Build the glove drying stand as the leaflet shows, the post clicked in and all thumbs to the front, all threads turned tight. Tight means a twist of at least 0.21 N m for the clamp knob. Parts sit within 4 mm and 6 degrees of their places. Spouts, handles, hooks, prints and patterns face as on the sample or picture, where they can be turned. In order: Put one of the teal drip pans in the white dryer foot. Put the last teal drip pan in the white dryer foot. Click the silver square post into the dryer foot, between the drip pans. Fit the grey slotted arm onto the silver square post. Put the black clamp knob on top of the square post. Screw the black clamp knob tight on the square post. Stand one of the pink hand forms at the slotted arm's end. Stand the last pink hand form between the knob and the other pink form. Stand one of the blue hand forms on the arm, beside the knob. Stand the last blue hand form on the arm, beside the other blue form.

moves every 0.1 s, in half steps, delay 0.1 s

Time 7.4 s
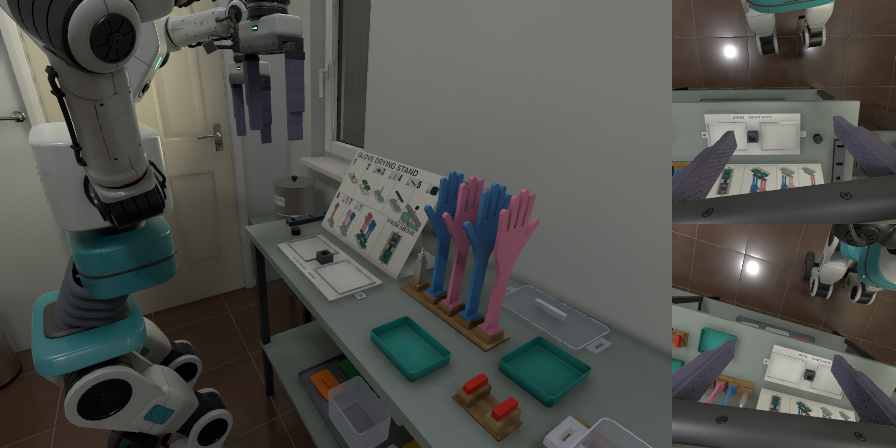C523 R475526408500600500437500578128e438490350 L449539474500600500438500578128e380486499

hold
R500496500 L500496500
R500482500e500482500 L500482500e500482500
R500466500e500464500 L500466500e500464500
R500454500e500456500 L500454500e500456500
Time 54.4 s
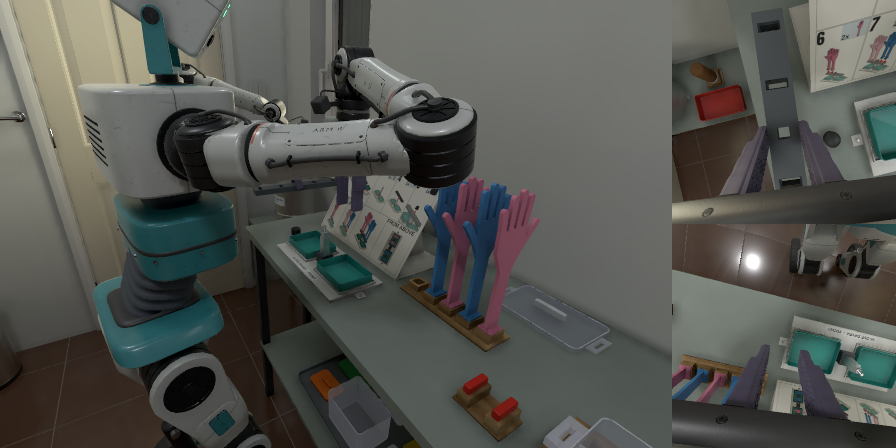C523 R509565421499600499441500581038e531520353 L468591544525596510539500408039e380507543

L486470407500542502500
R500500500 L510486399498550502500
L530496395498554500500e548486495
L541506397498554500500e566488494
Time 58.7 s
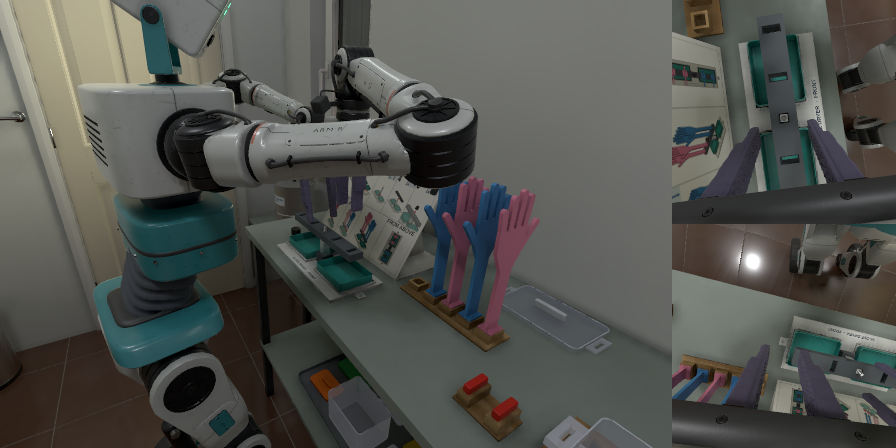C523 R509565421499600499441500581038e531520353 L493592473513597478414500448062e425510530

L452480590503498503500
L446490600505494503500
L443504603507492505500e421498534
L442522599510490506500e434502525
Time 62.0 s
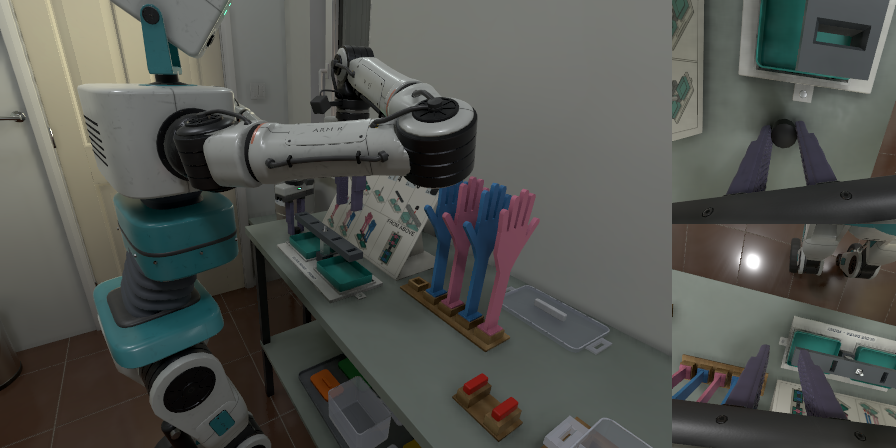C523 R509565421499600499441500581038e531520353 L469626521500600500432500426031e406522542

L500452498
L500420492500498500500
L500398482e487444495
L506390464500496502500e497438488
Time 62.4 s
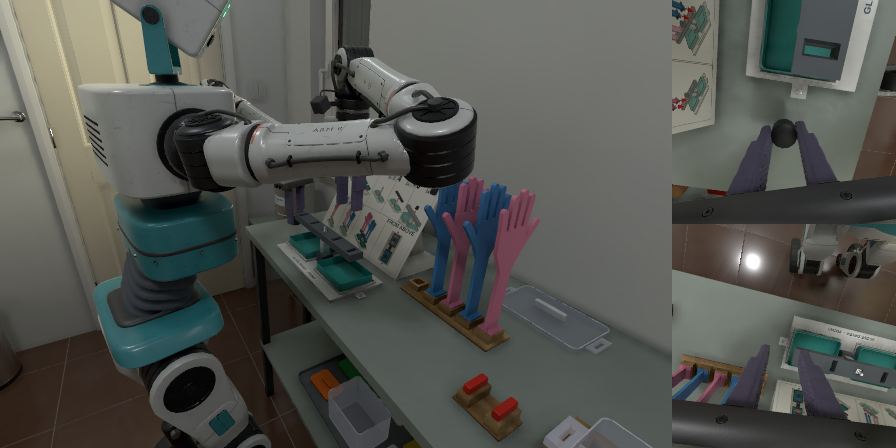C523 R509565421499600499441500581038e531520353 L469610519500600501433501426031e403514542

L514396444500492502500e514444480
L526416425500486502500e537452471
L537436408498482500500e555460463
L549458397498478500500
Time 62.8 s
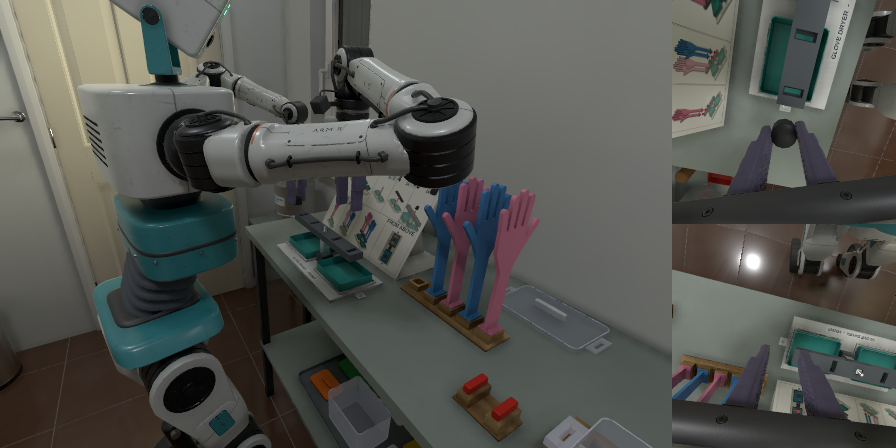C523 R509565421499600499441500581038e531520353 L473592506500600501439501421031e407505538

L556476393500476500500
L564492392500472500500
L567502395500470498500
L560512409500468498500
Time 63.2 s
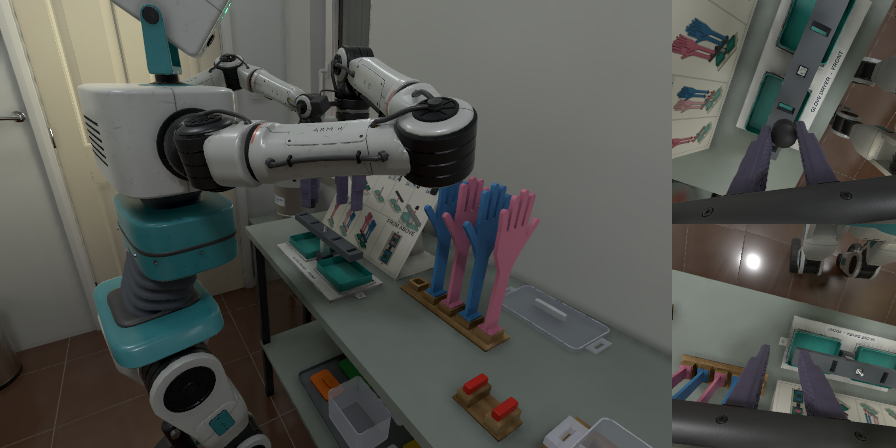C523 R509565421499600499441500581038e531520353 L486587482498600501456500410031e425500525

L549516428498470498500e556506440
L533520456498478498500
L516520480500486498500
L505512495
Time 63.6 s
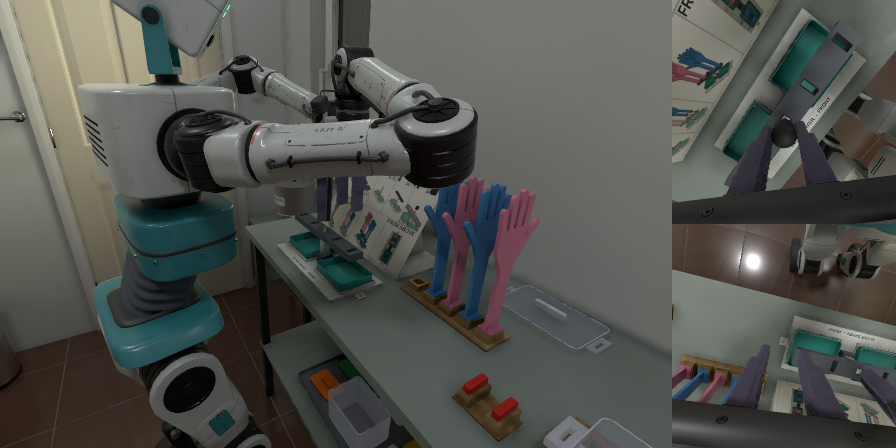C523 R509565421499600499441500580038e531520353 L495592468499600500475500403031e439502512

L502504500500498498500
L500500502
hold
hold
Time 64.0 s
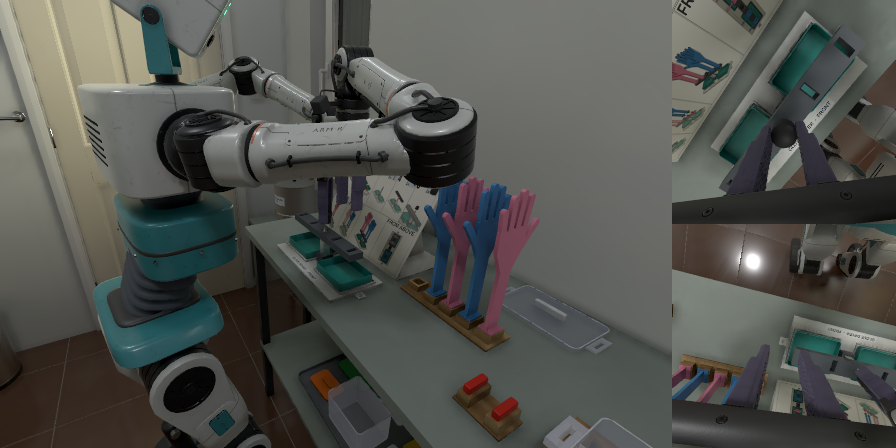C523 R509565421499600499441500581038e531520353 L496592468499600500476500403031e439503512

hold
L500512500
L498522500
L498524500
L500522500
